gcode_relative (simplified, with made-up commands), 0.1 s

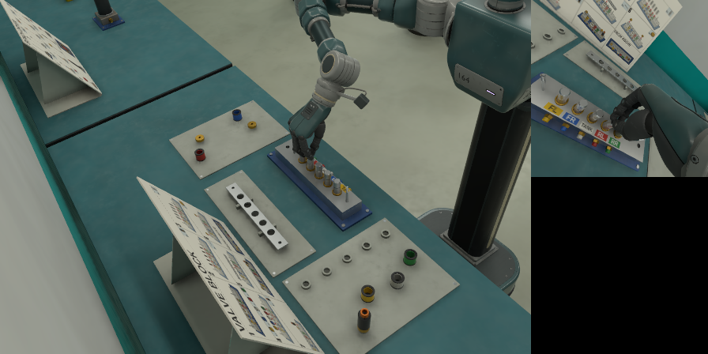R 454 -164 895, 1 0 -100, 100 0 1, 0, tips 14 42 123, 24 50 125, 6 50 125, -10 42 59, -21 40 53. Base. Camera 957 577 1733, -31 -63 -71, -84 54 -11

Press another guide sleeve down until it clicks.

G91 G1 X0.2 Y0.0 Z0.7
M100 (ring) -0.9 0.4 -0.7
M100 (little) -0.4 1.1 -1.2
